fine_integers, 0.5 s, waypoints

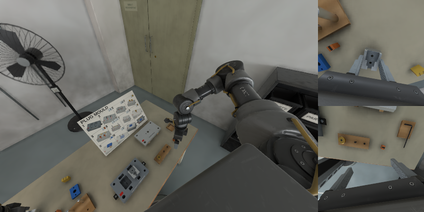R 381 -299 147, 0 0 -100, 72 -69 0, 110. L 400 518 46, 0 0 -100, 23 97 0, 45. Base. Camera 125 -36 768, 64 -33 -69, -45 -89 0
38143,-29898,14708,28890,12334,-44,11000,39962,51825,4640,-3602,-31188,-61,4482,0,0,0

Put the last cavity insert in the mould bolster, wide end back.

38068,-29978,14717,28894,12336,-22,11000,38975,45076,12167,-9358,-30014,-47,3475,1,3,0
